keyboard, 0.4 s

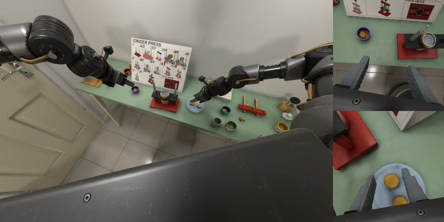R 180 581 455, -44 85 30, 58 1 82, 46. L -200 391 407, 25 85 47, 89 0 -47, 66. Base. Camera 649, 0 85 52, 100 0 0

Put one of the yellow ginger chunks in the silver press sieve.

R> a1 f35
